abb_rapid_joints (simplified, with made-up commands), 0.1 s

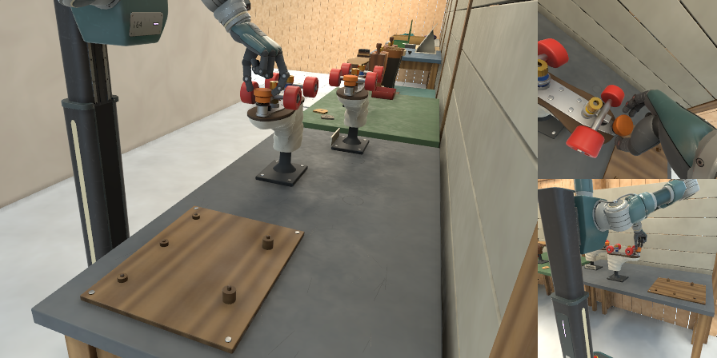R joints 120 40 -125 129 58 -64 98, 479 -74 1029, 0 0 -100, 100 1 0, 47, tips 15 16 124, 24 78 126, 6 78 125, -10 40 64, -21 39 59. Torso joints 734. Base. Camera 814 -921 1199, -32 86 -40, 93 36 5
MoveAbsJ [119.8,39.9,-125.4,129.0,57.6,-63.7,98.1], v10, fine, tool0;
g_MoveTo 47.2;
Set_thumb [15.3,15.9,124.4];
Set_index [24.2,78.1,125.7];
Set_middle [6.0,78.0,125.3];
Set_ring [-9.9,40.4,63.9];
Set_little [-21.3,38.9,59.3];
Set_torso [733.5];
Set_base [0.0,0.0,0.0];

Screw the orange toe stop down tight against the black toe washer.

MoveAbsJ [120.2,47.8,-126.9,126.9,61.7,-45.9,66.4], v400, fine, tool0;
g_MoveTo 47.5;
Set_thumb [15.7,15.9,124.3];
Set_index [24.2,78.8,125.7];
Set_middle [5.9,77.7,125.2];
Set_ring [-9.9,40.4,65.9];
Set_little [-20.6,38.7,59.5];
